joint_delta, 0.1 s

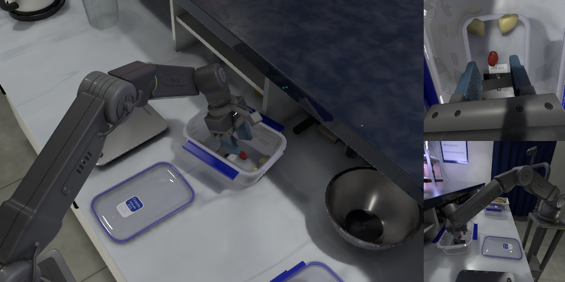R joints -26 64 65 -30 58 -66, 567 146 58, 14 -40 -91, -94 -33 0, 44. Camera 78 -439 936, 38 54 -75, 81 -58 -1

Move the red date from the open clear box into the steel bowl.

R503505503497491502500
